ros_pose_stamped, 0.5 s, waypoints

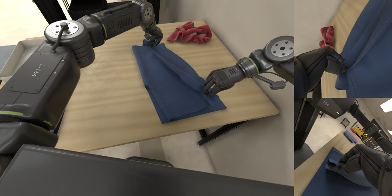R 394 -178 93, -8 22 -97, -31 92 24, 0, tips 9 30 105, 18 39 104, 3 42 107, -11 39 103, -23 40 92. L 702 57 54, 15 24 -96, -52 85 13, 0, tips 13 -32 105, 18 -45 106, 1 -43 105, -11 -38 102, -24 -73 92. Base. Head 8 58. Camera 122 8 461, 52 8 -85, 14 -99 0
right_pose: {position: {x: 0.3937, y: -0.1784, z: 0.0933}, orientation: {x: 0.163, y: -0.979, z: -0.117, w: 0.019}}
right_gripper: {position: 0.0000}
right_thumb: {thumb_x: 0.0092, thumb_y: 0.0297, thumb_z: 0.1045}
right_index: {index_x: 0.0181, index_y: 0.0390, index_z: 0.1044}
right_middle: {middle_x: 0.0029, middle_y: 0.0418, middle_z: 0.1069}
right_ring: {ring_x: -0.0110, ring_y: 0.0392, ring_z: 0.1025}
right_little: {little_x: -0.0228, little_y: 0.0401, little_z: 0.0921}
left_pose: {position: {x: 0.7024, y: 0.0571, z: 0.0544}, orientation: {x: -0.259, y: 0.955, z: 0.098, w: 0.105}}
left_gripper: {position: 0.0000}
left_thumb: {thumb_x: 0.0134, thumb_y: -0.0319, thumb_z: 0.1049}
left_index: {index_x: 0.0176, index_y: -0.0446, index_z: 0.1059}
left_middle: {middle_x: 0.0012, middle_y: -0.0428, middle_z: 0.1047}
left_ring: {ring_x: -0.0109, ring_y: -0.0381, ring_z: 0.1019}
left_little: {little_x: -0.0236, little_y: -0.0733, little_z: 0.0923}
base: {forward: 0.0000, left: 0.0000, turn_left: 0.000}
head: {pan: 0.141, tilt: 1.013}

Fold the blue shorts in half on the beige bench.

right_pose: {position: {x: 0.3710, y: -0.1117, z: 0.1623}, orientation: {x: 0.164, y: -0.982, z: -0.088, w: 0.016}}
right_thumb: {thumb_x: 0.0175, thumb_y: 0.0668, thumb_z: 0.0837}
right_index: {index_x: 0.0144, index_y: 0.0199, index_z: 0.0934}
right_middle: {middle_x: 0.0047, middle_y: 0.0286, middle_z: 0.0991}
right_ring: {ring_x: -0.0106, ring_y: 0.0382, ring_z: 0.1019}
right_little: {little_x: -0.0227, little_y: 0.0409, little_z: 0.0920}
left_pose: {position: {x: 0.6927, y: 0.0768, z: 0.0840}, orientation: {x: -0.258, y: 0.955, z: 0.097, w: 0.104}}
left_thumb: {thumb_x: 0.0176, thumb_y: -0.0682, thumb_z: 0.0834}
left_index: {index_x: 0.0158, index_y: -0.0230, index_z: 0.0948}
left_middle: {middle_x: 0.0039, middle_y: -0.0335, middle_z: 0.0995}
left_ring: {ring_x: -0.0108, ring_y: -0.0376, ring_z: 0.1017}
left_little: {little_x: -0.0231, little_y: -0.0737, little_z: 0.0920}
base: {forward: -0.0001, left: -0.0002, turn_left: 0.000}
head: {pan: 0.144, tilt: 1.012}
